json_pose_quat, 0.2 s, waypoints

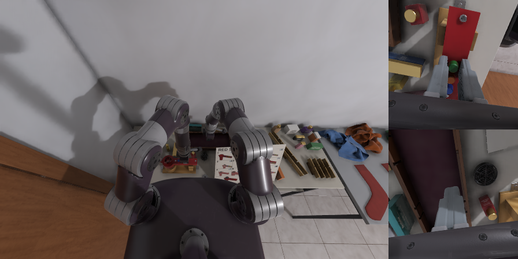R 485 -103 900, 0 0 -100, -100 1 0, 0. L 325 56 911, 0 0 -100, -100 1 0, 20. Base. Head 0 56. Camera 14 0 1727, 56 0 -83, 0 -100 0
{"right": {"position": [0.485, -0.103, 0.900], "rotation": [0.002, -0.703, 0.711, 0.000], "gripper": 0.000}, "left": {"position": [0.325, 0.056, 0.911], "rotation": [0.002, -0.702, 0.712, -0.002], "gripper": 0.020}, "base": [0.000, 0.000, 0.000], "head": [-0.001, 0.978]}

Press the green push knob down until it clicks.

{"left": {"position": [0.325, 0.055, 0.915], "gripper": 0.029}}
